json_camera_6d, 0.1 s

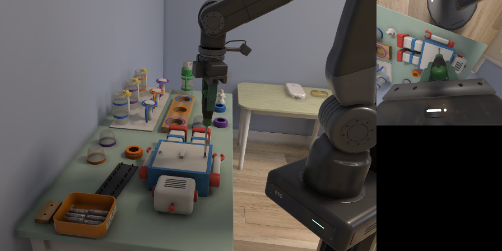R 53 -59 875, -4 89 45, 28 44 -85, 31. Base. Camera 585, 4 -89 -45
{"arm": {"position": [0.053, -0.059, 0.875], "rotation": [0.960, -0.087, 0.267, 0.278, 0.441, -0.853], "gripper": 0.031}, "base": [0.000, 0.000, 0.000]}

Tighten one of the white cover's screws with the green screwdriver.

{"arm": {"position": [0.053, -0.054, 0.879], "rotation": [0.970, 0.145, -0.195, -0.239, 0.425, -0.873], "gripper": 0.021}, "base": [0.000, 0.000, 0.000]}
